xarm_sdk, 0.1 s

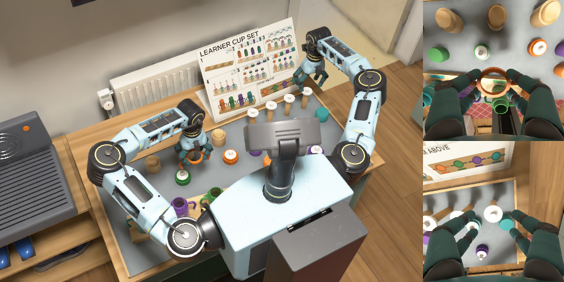R 550 -481 152, 0 0 -100, -16 -99 0, 59, tips 18 -37 131, 19 38 131, -19 37 131, -19 -37 131. L 430 57 182, 1 0 -100, -8 -100 0, 40, tips 19 28 130, 19 -28 130, -19 -29 131, -19 29 131. Base. Camera -357 349 1403, 54 -24 -81, -45 -89 -3
right.set_servo_cartesian([549.8, -481.5, 151.6, -179.8, -0.1, -9.2])
right.set_gripper_position(448)
right.move_thumb(18.2, -37.5, 130.9)
right.move_index(18.6, 37.6, 130.8)
right.move_middle(-18.6, 37.4, 131.2)
right.move_ring(-18.6, -36.8, 131.3)
left.set_servo_cartesian([430.5, 56.8, 182.3, -179.9, -0.5, -4.7])
left.set_gripper_position(303)
left.move_thumb(19.2, 28.1, 130.4)
left.move_index(18.6, -27.8, 130.4)
left.move_middle(-18.6, -28.7, 130.7)
left.move_ring(-18.6, 29.0, 130.7)
base.move(0.0, 0.0, 0.0)

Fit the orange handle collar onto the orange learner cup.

right.set_servo_cartesian([549.9, -481.5, 151.6, -179.9, -0.1, -9.2])
right.move_thumb(18.1, -37.4, 131.0)
right.move_middle(-18.6, 37.1, 131.1)
right.move_ring(-18.6, -37.2, 131.3)
left.set_servo_cartesian([379.2, 10.6, 190.9, -179.9, 0.0, -6.2])
left.set_gripper_position(190)
left.move_thumb(18.8, 17.7, 128.2)
left.move_index(18.6, -11.9, 125.8)
left.move_middle(-18.6, -10.6, 125.6)
left.move_ring(-18.6, 10.7, 125.4)
base.move(0.0, -0.2, 0.0)
